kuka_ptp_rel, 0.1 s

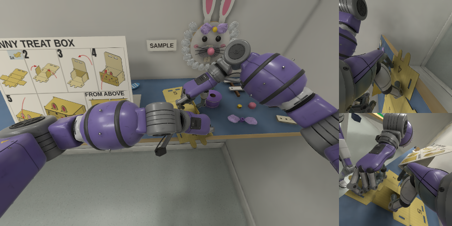R joints 92 35 -55 85 105 -84 -64, 506 -68 49, -2 13 -99, -28 95 13, 29, tips 16 16 107, 16 78 107, 6 43 74, -10 40 66. L joints 88 27 -79 120 34 -57 -13, 458 -87 3, 60 -5 -80, 8 100 0, 29, tips 17 -16 107, 16 -77 108, 6 -44 74, -10 -40 66. Torso joints 381. Base. Head 1 49. Camera 179 2 397, 66 1 -75, 2 -100 0

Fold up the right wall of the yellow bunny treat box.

R: PTP_REL {A1 -0.96, A2 -0.59, A3 0.10, A4 -0.34, A5 -0.13, A6 0.94, A7 -0.79}
R: GRIP(28.9)
L: GRIP(29.7)
